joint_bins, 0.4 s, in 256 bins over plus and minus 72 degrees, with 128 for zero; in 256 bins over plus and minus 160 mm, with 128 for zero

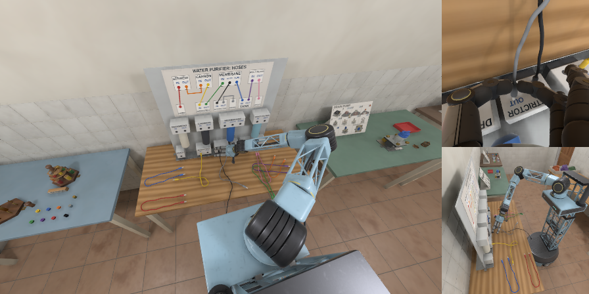R joints 59 88 53 108 -133 28 2, 750 -77 876, 50 24 -83, 15 92 36, 5, tips 0 -17 158, 30 99 175, 0 12 161, -30 96 176. Torso joints 747. Base. Head -16 50. Camera 15 181 1894, 62 -18 -77, -28 -96 0

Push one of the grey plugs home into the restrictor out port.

126 128 127 124 130 124 125 0 128 128 128 128 128 128 128 128 128 128 128 128 128 128 128 128 128 128
